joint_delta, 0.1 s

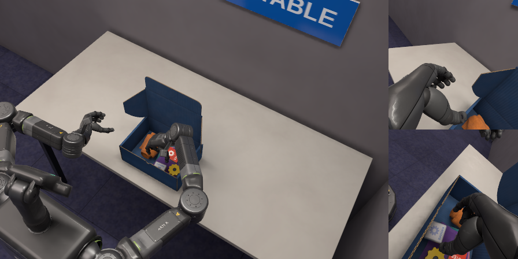R joints 87 19 -85 63 113 -71 -53, 534 -20 926, -7 -6 -100, -7 100 -5, 49, tips 15 3 125, 15 90 126, 6 44 74, -10 40 66, -22 39 60. L joints 87 50 -85 137 25 -105 162, 485 193 1054, 75 -32 -58, -40 -92 0, 66, tips 15 -6 125, 21 -87 126, 4 -87 126, -13 -88 122, -27 -90 109. Torso joints 283. Base. Camera -141 -565 2297, 52 29 -81, 54 -84 4

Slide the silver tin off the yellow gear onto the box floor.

R489499498498492508489501t500499500i500500500m500500500r500500501l500500501 L500500500500500500500501t500500500m500500500r500500500l500500500 B500500500
